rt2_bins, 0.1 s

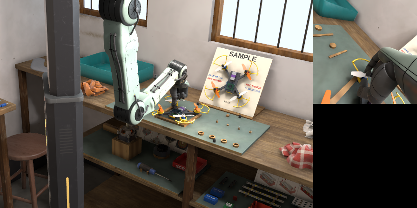R 442 380 42, 3 5 -100, 51 86 6, 7, tips 22 38 129, 24 75 130, 8 52 89, -13 48 79. Base. Camera -202 -1378 838, 27 88 -40, 96 -27 6

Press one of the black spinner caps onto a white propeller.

0 128 128 128 128 128 128 241 128 128 128 128 128 128 128 128 128 128 128 128 128 128 128
